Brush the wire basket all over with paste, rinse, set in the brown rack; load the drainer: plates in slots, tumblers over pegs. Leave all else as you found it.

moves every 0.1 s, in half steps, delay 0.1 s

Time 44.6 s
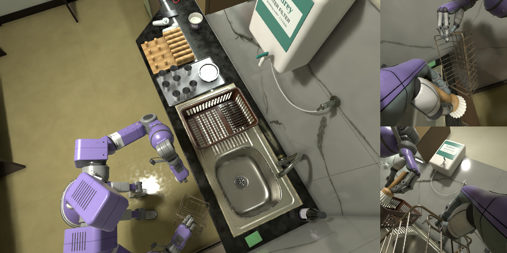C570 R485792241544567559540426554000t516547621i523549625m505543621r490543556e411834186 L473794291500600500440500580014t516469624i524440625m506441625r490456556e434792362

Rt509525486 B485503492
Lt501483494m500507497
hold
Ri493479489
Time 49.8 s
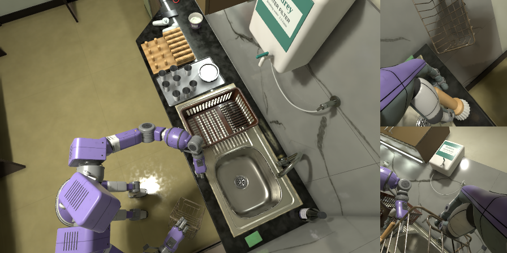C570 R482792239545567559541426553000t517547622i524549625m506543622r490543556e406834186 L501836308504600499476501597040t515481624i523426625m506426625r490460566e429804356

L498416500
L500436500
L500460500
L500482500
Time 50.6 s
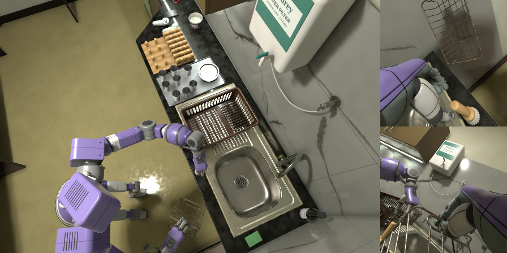C570 R482793239545567559541426553000t517547622i524549625m506543622r490543556e406834186 L501822308504600499476502597040t515481624i523426625m506426625r490460566e432798356

Lt534479496i502472498m500485502r500501510
Lt551458482i503451488m500456499r498486540
Lt545441465i502444477m499436487r494440553
Lt514435455i501458475m498440476r492398523
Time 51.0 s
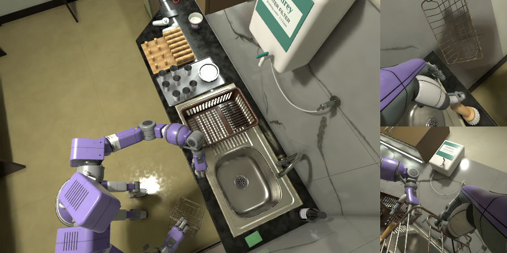C570 R482792239545567559541426553000t517547622i524549625m506543622r490543556e406834186 L501822308504600499476502597048t565445610i526380616m506385626r488448605e432798356

Lt489450464i500479483m498468482r494408492
Rt512527482i492478488 Lt488475481i500495494
Ri493479489 Lt491493496i500500499m499501501r500486487
Rt511526482m498492495 Lt499500500i499519509m500514509r501503502
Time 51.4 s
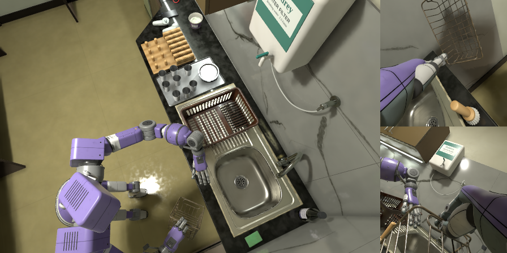C570 R482792239545567559541426553000t517547621i524549625m506543622r490543556e406834186 L501822308504600499476502597025t560398575i526362604m504353608r482357598e432798356

Rt511525482i494480489 Lt502503503i498542508m500537512r502525515
Lt504505504i497549502m500549507r503546513
Rt499521486i497485493m497493496 Lt505505504i498536493m500547495r503551503
Rt499521486 Lt504504502m500527493r502540494
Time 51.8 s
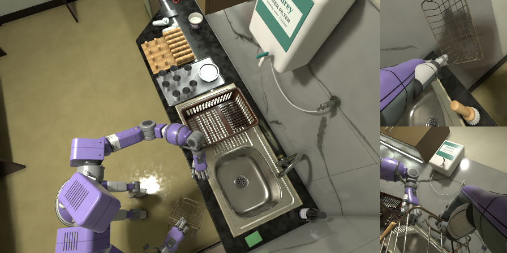C570 R482792239545567559541426553000t517546620i521551626m506541621r490543556e406834186 L501822308504600499476502597000t562402579i523412609m504403618r485400613e432798356

Rt499521486 Li500507496
Rt500522485i504485494m497496497 Li500503498m500504497r501509497
Rt500524486i503485493
Rt501525487i501484493 L500500502496498499500i500501499e495500509
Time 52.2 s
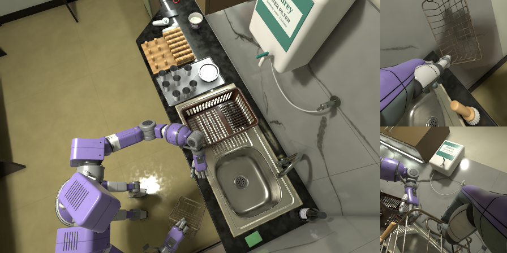C570 R482792239545567559541426553000t516544619i525547625m505539620r490543556e406834186 L501822308504600499476502597000t564404579i523419605m504416611r487421606e432798356

Rt501524488i495488494m498496497 L500500504490494497500e488506516
Rt502525488i498484492 L501502508481488496500
Rt502525488i499482492 L501502510473482493500
Rt502525488 L501502510469480494500
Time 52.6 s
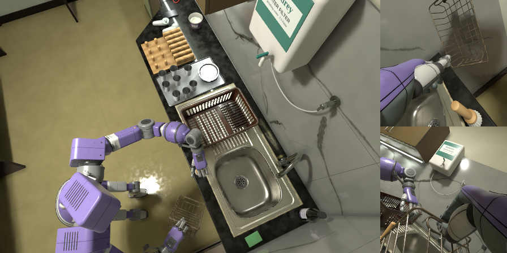C570 R482792239545567559541426553000t517545620i522550625m506540621r490543556e406834186 L502822309508599487468515594000t565404579i523419605m504416611r487421606e428801360

Rt502525488i496482492 L501502510467480494500
Ri496481491m498494496 L501504508467478494500
L501504508467478496500
Rt502525487m498493495 L501504506467480496500
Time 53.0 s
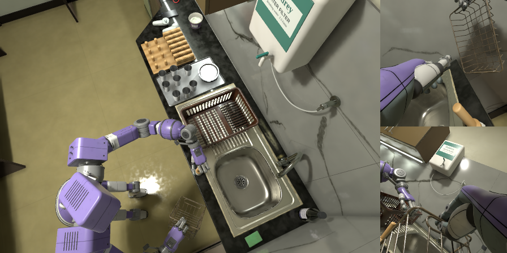C570 R482792239545567559541426553000t517546621i524550626m506541622r490543556e406834186 L502822310515592465455538581000t565404579i523419605m504416611r487421606e419810364

Rt502525488 L500504504467480496500
L500504502468478498500
L502502502468478498500
Ri493481491m499492494 L502502500466480498500
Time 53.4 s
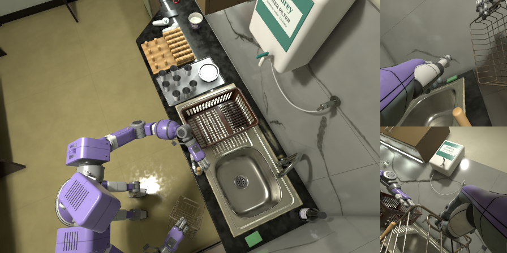C570 R482792239545567559541426553000t517547622i524551626m506542622r490543556e406834186 L503822310524581447445556561000t565404579i523419605m504416611r487421606e411818364

Rt502524487 L500504500468480500500
Rm499491494 L502504498468478500500
L502502498468478500500
Rt503524487 L502504498468480500500
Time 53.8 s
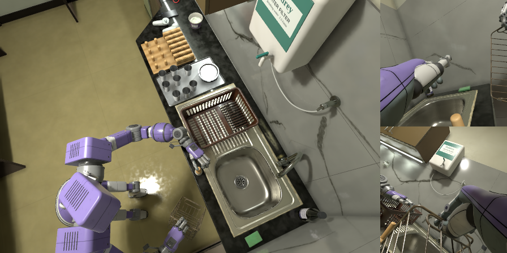C570 R482792239545567559541426553000t516548621i526549625m505541621r490543556e406834186 L504822309533566433437569536000t565404579i523419605m504416611r487421606e404826360

L500504496466480502500
Rm499493495 L501504496466478502500
L501504496468478502500
Rt503524486 L501504494468478502500
